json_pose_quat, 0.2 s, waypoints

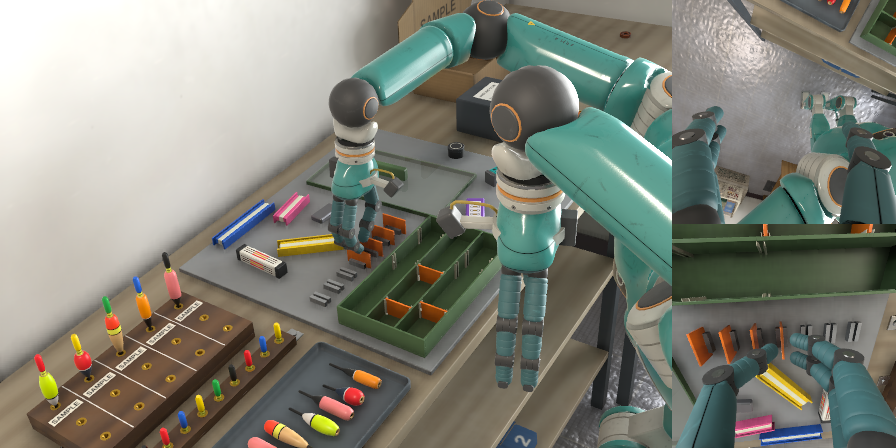R 562 -64 842, 4 6 -100, 33 94 7, 12, tips 0 -15 145, 12 15 146, -12 14 147. L 267 337 1058, 0 0 -100, 0 -100 0, 126, tips 0 75 145, 12 -74 147, -12 -74 147. Base. Camera 220 986 1626, 28 -78 -56, -96 -28 -9
{"right": {"position": [0.562, -0.064, 0.842], "rotation": [0.012, 0.168, 0.985, 0.034], "gripper": 0.012, "thumb": [0.000, -0.015, 0.145], "index": [0.012, 0.015, 0.146], "middle": [-0.012, 0.014, 0.147]}, "left": {"position": [0.267, 0.337, 1.058], "rotation": [0.000, 1.000, 0.000, 0.000], "gripper": 0.126, "thumb": [0.000, 0.075, 0.145], "index": [0.012, -0.074, 0.147], "middle": [-0.012, -0.074, 0.147]}, "base": [0.000, 0.000, 0.000]}

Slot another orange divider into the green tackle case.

{"right": {"position": [0.562, -0.064, 0.829], "gripper": 0.007, "thumb": [0.000, -0.012, 0.144], "index": [0.012, 0.013, 0.145], "middle": [-0.012, 0.011, 0.146]}}
